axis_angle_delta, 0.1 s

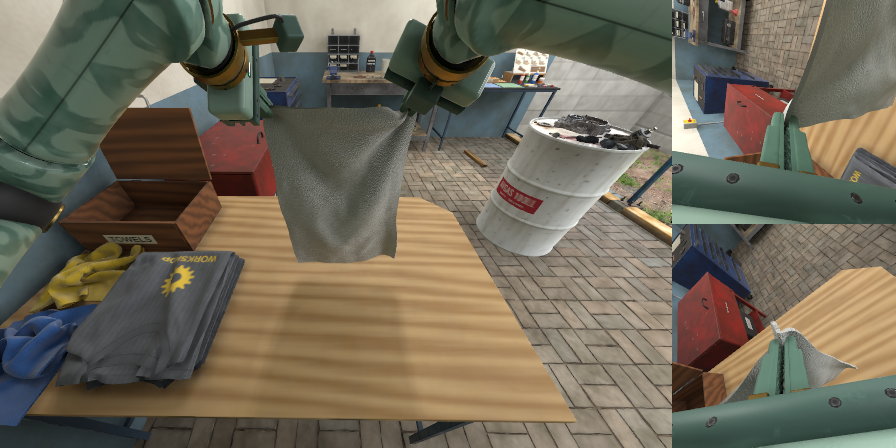R 553 -123 1286, 79 0 -61, -26 -90 -34, 4. L 561 120 1280, 79 -9 -61, -61 1 -79, 3. Base. Head 0 42. Camera 146 0 1389, 74 0 -67, 0 -100 0

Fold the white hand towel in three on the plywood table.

right position: 3.2 0.0 -0.1; rotation: 0.25 -0.97 0.00 2.0; gripper: 0.3
left position: 3.1 -0.1 -0.1; rotation: 0.00 -1.00 0.00 1.5; gripper: 0.3
base: 0.0 0.0 0.0
head: -0.1 0.0
